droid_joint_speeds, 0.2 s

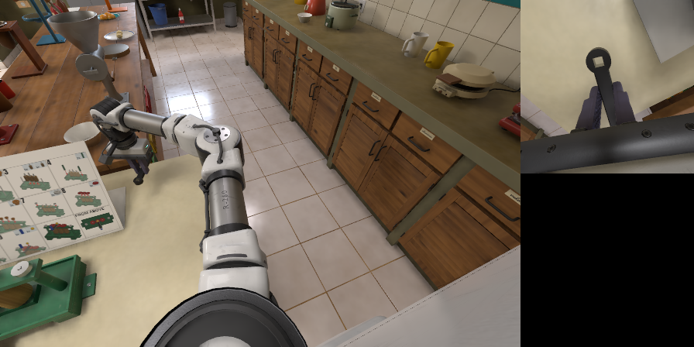R joints 19 88 -93 64 -90 86 -113, 870 152 118, 1 1 -100, 37 93 1, 17. Torso joints 675. Base. Head -22 49. Camera 243 -29 684, 61 -25 -75, -37 -93 0

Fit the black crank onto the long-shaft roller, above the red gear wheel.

[0.11, 0.25, 0.24, 0.37, 0.12, 0.31, 1.37, 1.00, -0.004, 0.000, 0.000, 0.00, 0.00, 0.00]
